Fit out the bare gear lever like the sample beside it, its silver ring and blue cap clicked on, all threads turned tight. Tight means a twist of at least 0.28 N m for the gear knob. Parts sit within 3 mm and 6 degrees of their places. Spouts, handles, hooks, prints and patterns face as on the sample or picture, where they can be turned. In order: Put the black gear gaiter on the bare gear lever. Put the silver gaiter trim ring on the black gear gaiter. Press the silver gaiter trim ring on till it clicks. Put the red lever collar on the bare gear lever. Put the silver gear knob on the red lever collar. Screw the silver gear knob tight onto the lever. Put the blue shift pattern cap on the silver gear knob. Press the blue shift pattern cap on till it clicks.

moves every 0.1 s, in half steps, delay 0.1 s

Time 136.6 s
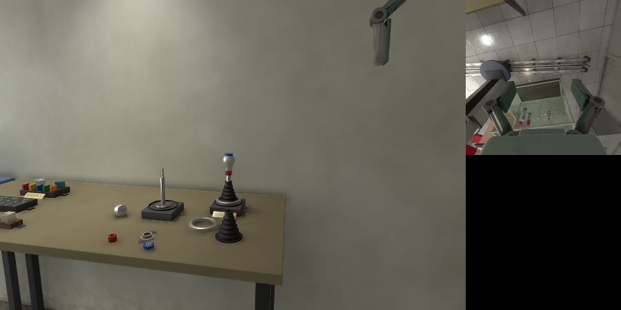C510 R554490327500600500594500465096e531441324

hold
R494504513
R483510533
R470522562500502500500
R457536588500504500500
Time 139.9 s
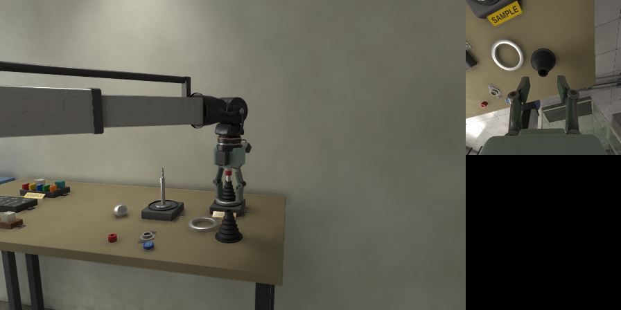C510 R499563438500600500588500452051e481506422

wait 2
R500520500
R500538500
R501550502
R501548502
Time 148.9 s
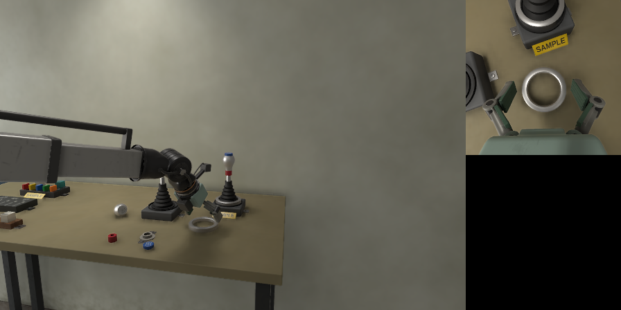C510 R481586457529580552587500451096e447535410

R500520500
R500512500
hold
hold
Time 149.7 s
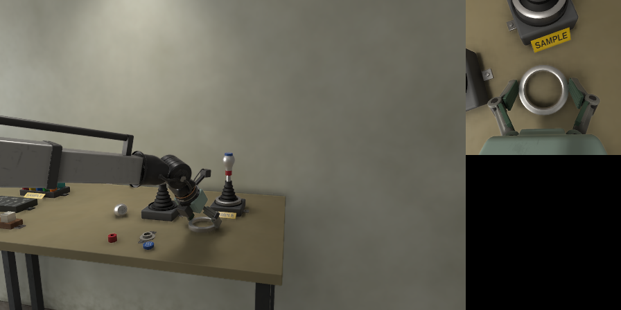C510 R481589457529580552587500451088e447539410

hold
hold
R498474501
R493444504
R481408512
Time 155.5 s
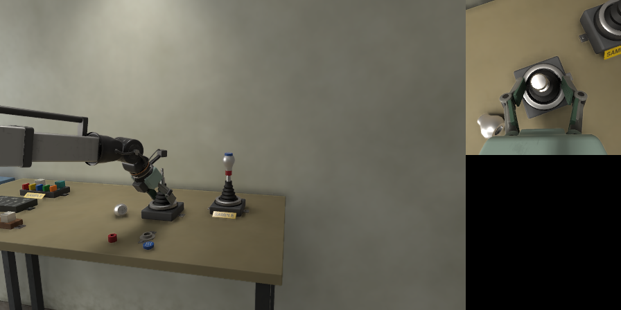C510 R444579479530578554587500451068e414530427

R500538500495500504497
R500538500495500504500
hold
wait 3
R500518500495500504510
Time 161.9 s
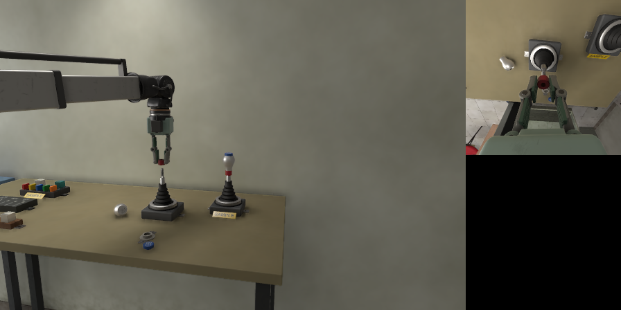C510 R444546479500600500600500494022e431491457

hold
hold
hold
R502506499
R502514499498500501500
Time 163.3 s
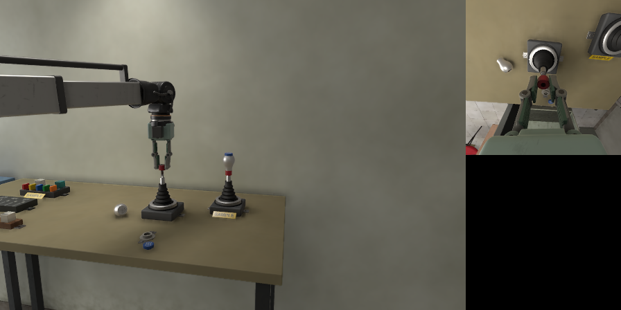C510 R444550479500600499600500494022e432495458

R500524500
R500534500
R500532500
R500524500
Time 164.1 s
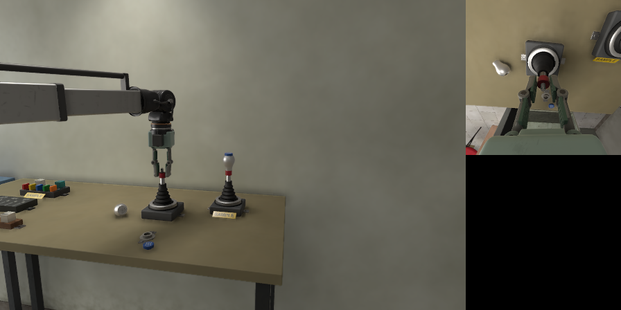C510 R444557479500600499600500494033e432500458

hold
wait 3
R498478501504494499524
R496456495510488499500
R483436480519478500500
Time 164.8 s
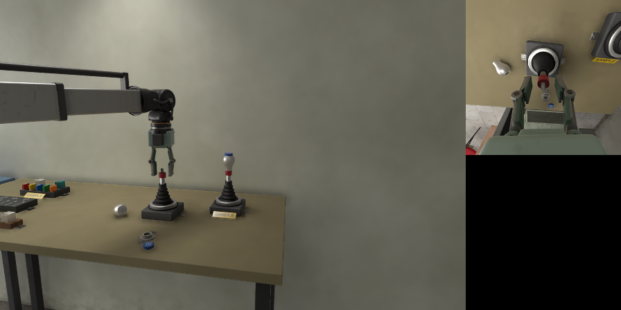C510 R444555479500600500600500496043e432500458

R471436463525472500500
R454462448528466502500
R442496439530464503500
R435532441529464505500
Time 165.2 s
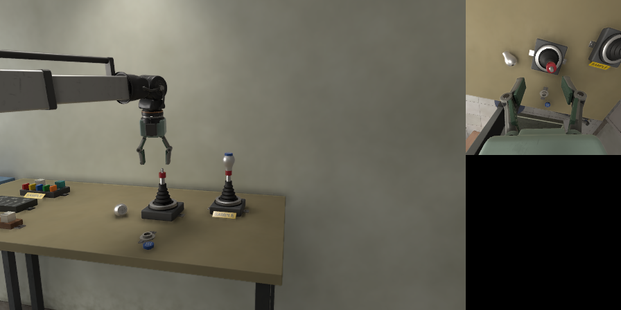C510 R439546473498599514599500512067e428492446

R433556450530464507500
R436572464530464509500
R438582478528464510500
R441586492529464512500
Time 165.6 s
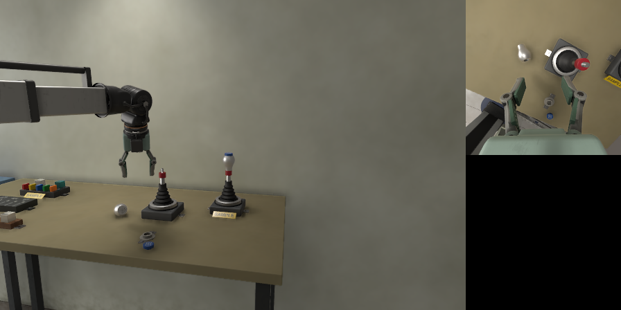C510 R428555465489595530594500533067e421500428

R445588505528464514500
R451588516526466515500
R457584522524468515500
R466568524521472512500
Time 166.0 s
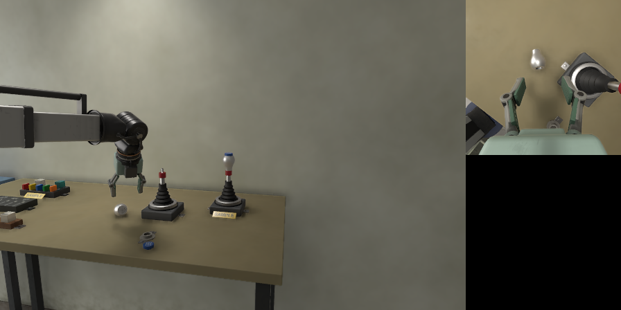C510 R419570466475588541585500552067e419516422

R475550521516480510500
R485526513508488506500
R494512506
hold
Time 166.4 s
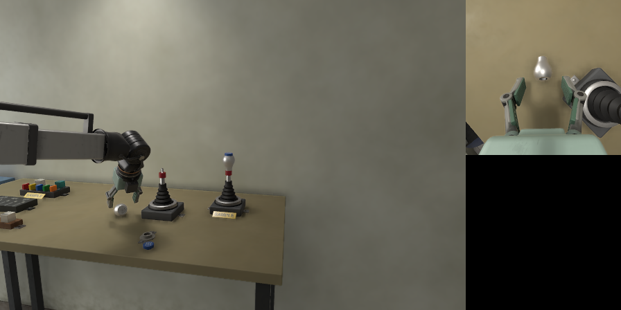C510 R415578469466583545579500561067e420527423

hold
hold
R494516506
R488532514
R483544520500498500500
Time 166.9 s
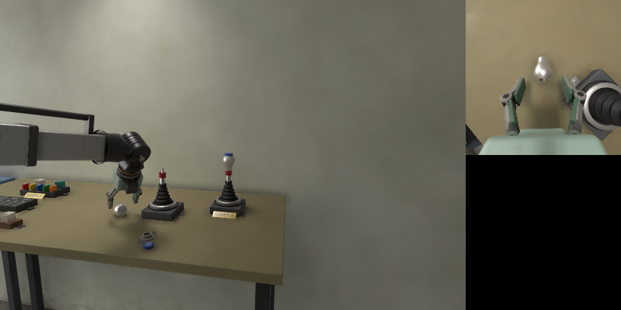C510 R414580469465583544579500562067e420528423

R484542522
R487532517
R489522512
hold
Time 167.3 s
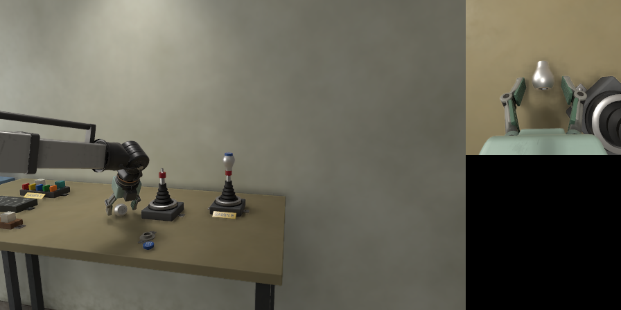C510 R411587473465583544578500562067e418535427

hold
hold
R500500500500500500466
hold
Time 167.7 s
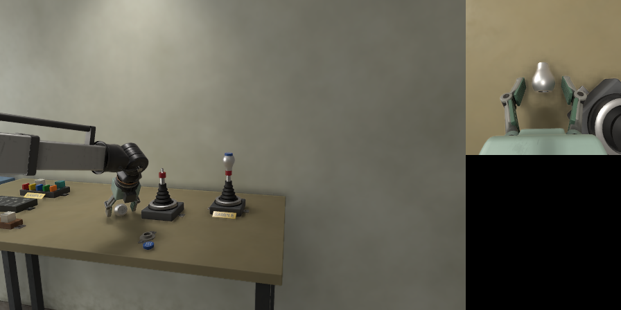C510 R411587473465583544578500562067e418535427

hold
hold
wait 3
R500500500500500500490
hold
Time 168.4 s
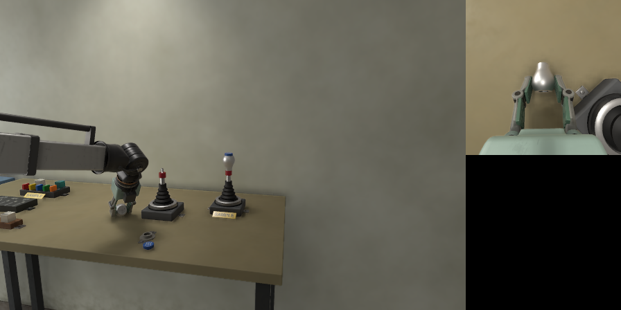C510 R411587473465583544578500562040e418535427

hold
hold
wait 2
R500482500497498497500
R502460499494498494500
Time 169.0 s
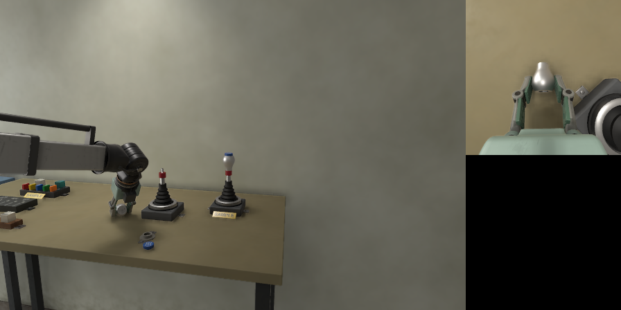C510 R411587473465583544578500562040e418535427

R504438499483494487500
R506428498474492479500
R511424501469490474500
R515424501467490471500
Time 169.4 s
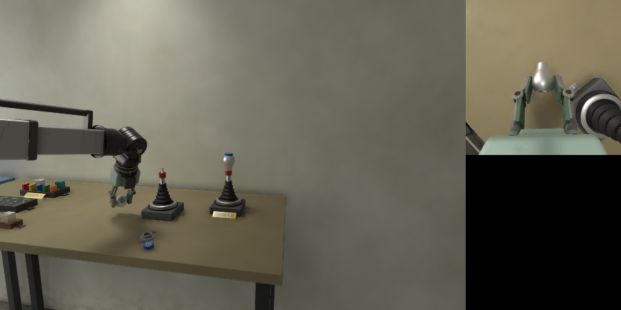C510 R412576473472591532575500566040e415522434

R519426500467488469500
R523426501467488469500
R527428504467488469500
R533428504469490468500
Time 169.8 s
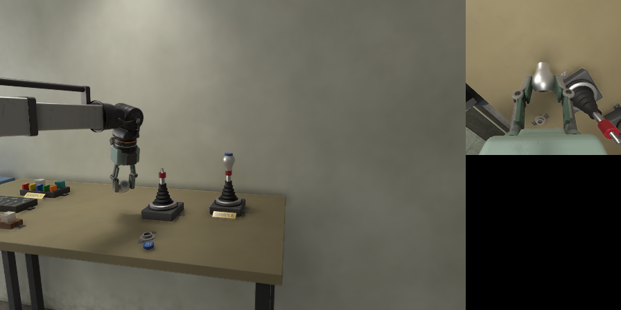C510 R416564473488599512571500571040e411507444

R535430505469490468500
R540432506468488466500
R543434509468488466500
R547436510470488466500
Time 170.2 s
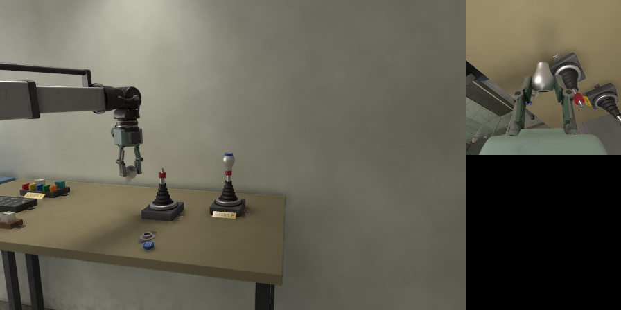C510 R421553474505600496567500575040e408499452

R552440511470490466500
R556442511472490465500
R559450513471488463500
R563454513473488462500
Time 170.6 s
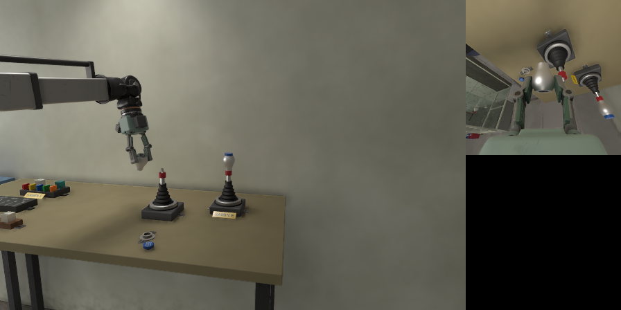C510 R430543476525595480562500579040e406492463

R568468514473488462500
R566484514474490464500
R550504513477492469500
R532518508484492476500
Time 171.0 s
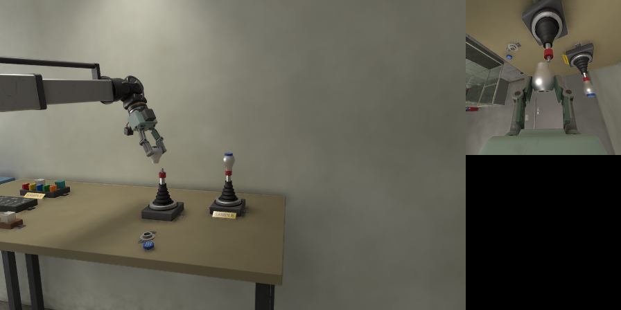C510 R441539478546583468557501582040e405492472

R514518504
hold
hold
hold
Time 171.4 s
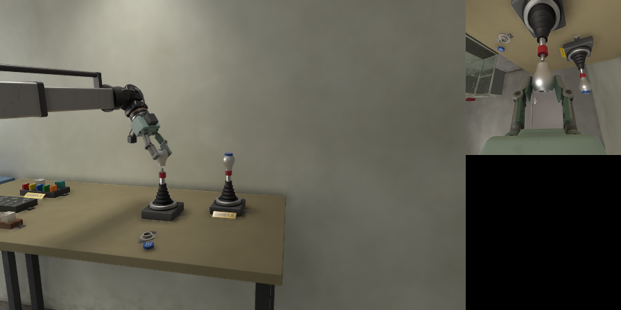C510 R444541479553577465554500584040e404498475

R500506500497500499500
R500514500497502499500
R500516500
R500514500
R500510500
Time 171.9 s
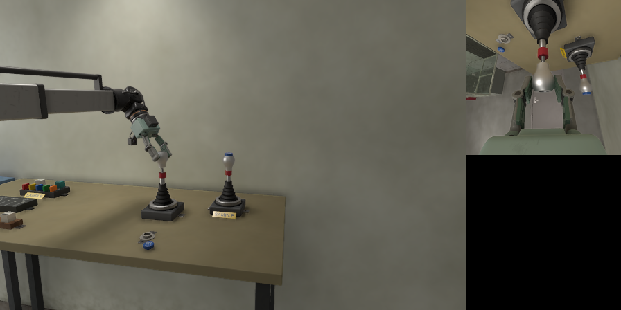C510 R444543479554576464555501584040e404500476

R500510500
R500508500
hold
hold
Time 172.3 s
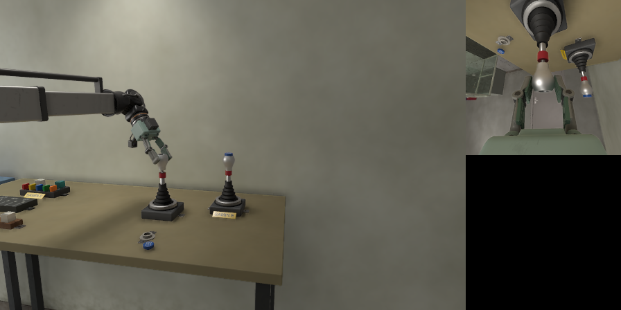C510 R444545479553576464555501584040e404502476

hold
R500502500
R500506500
R500508500
R500508500
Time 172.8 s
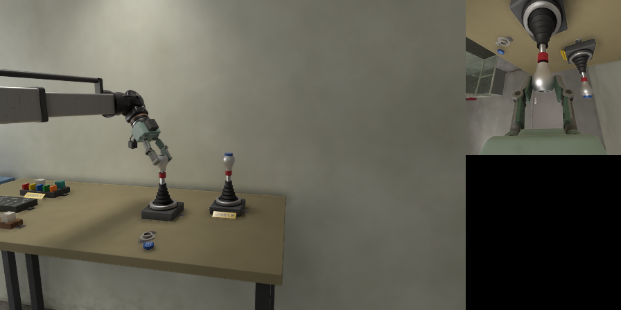C510 R444546479554576464555501584040e404502476

hold
R500508500
hold
hold
R500508500500500500515
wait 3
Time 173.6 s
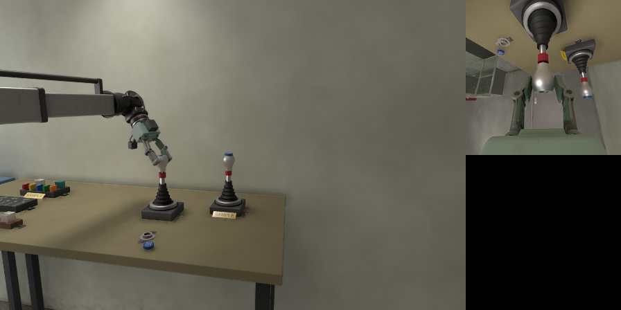C510 R444546479554576464555501584048e404503476

hold
hold
R500500500502500506500
R500500500509500514500
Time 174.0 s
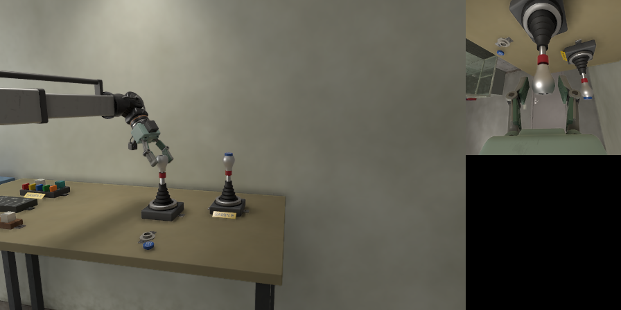C510 R444547479553577464555501584055e404503476

R502500499516500524500
R501500497521500531500
R501498497524498536500
R502498499525498538500
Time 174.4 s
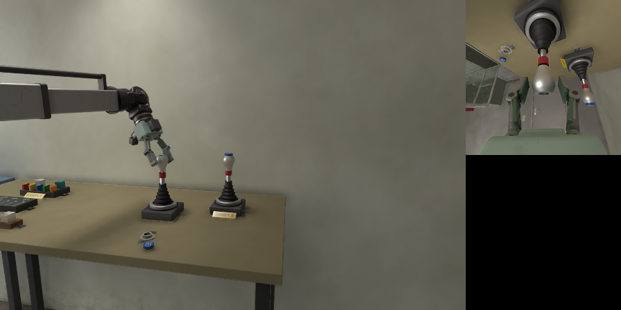C510 R444547479542586471555501584055e409500473

R502498499525500538500
R500498500525500538500
R500498500527500538500
R500498500527500539500
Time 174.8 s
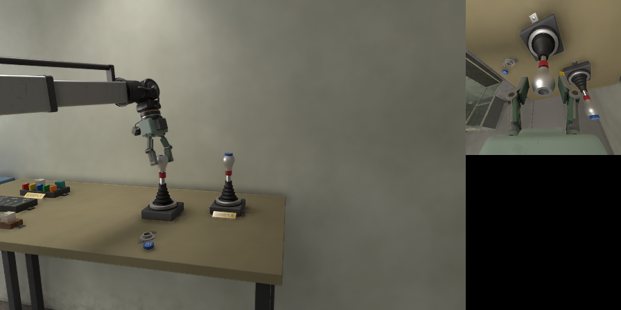C510 R444546479522596485554501584055e419494466

R502498499524500536500
R502498499520500529500
R500498500512500519500
R500498500508500510500
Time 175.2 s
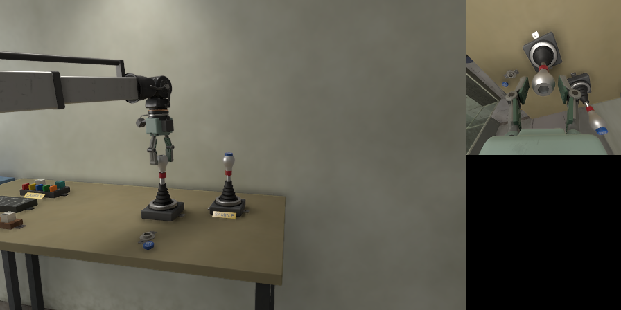C510 R444546478503600498554500584055e429491459

hold
hold
R500500500500500500478
hold
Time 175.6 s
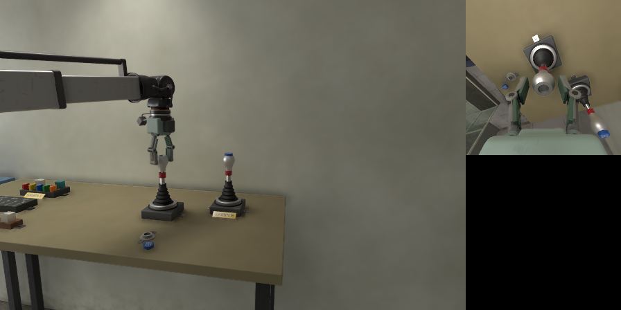C510 R444546478500600500554500584055e431491457

hold
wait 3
R498500501500500500490
hold
hold
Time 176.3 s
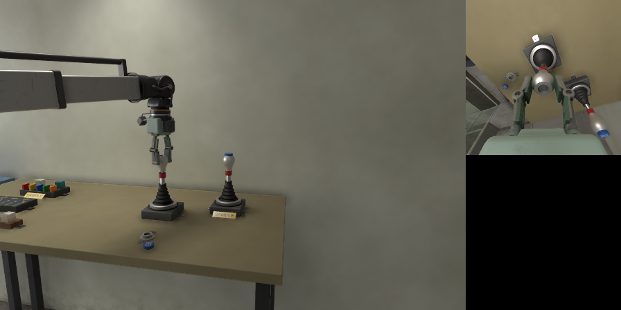C510 R444546478500600500554500584040e431491457

hold
hold
hold
R500502500500544500500
R500502500500590500500
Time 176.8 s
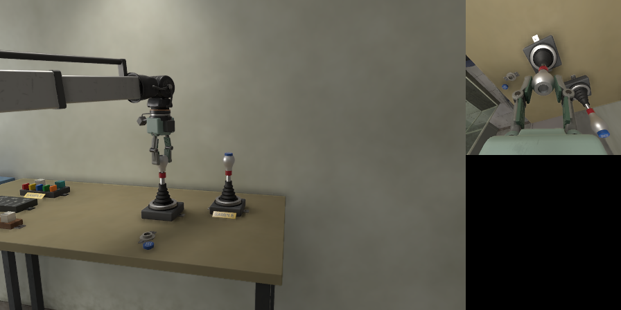C510 R444546478500600500558500582040e431491457

R500502500500626500500
R500502500500636500500
R498502501500638500500
R500502500500638500500
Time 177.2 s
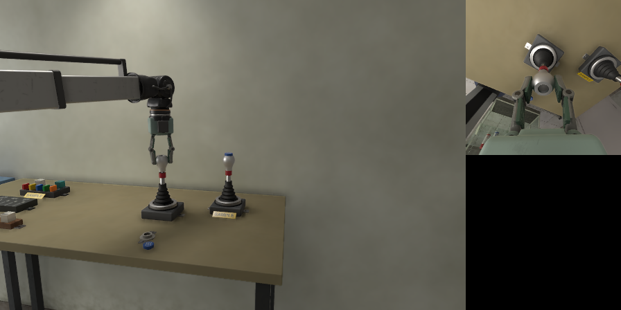C510 R444546478500600500598500521040e431491457

R500502500500640500500
R500502500500640500500
R500502500500640500500
R500502500500640500500
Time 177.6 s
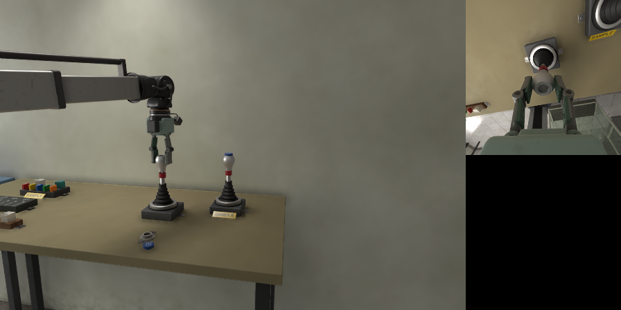C510 R444546478500600500588500452040e431491457

R500502500500640500500
R500502500500640500500
R502502499500640500500
R502502499500640500500
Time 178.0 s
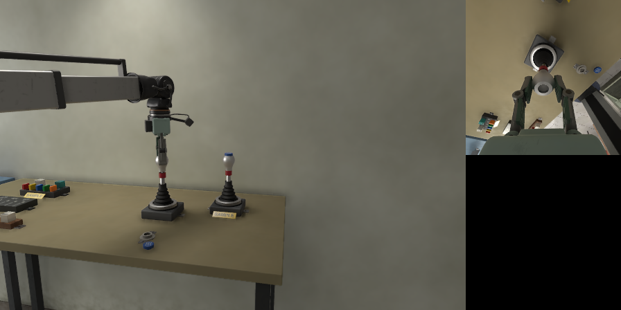C510 R444546479500600500516500401040e431491457

R502502499500640500500
R502502499500640500500
R502502499500638500500
R501502497500638500500
